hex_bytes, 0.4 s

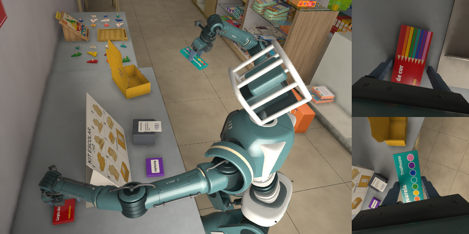R 133 595 1149, -30 91 29, 68 0 73, 56. L -377 953 560, -6 96 26, 98 0 22, 91. Base. Camera 972, 4 65 76, 100 -7 0

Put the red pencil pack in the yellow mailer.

8008008008008008008458008008008008008003B1800800800
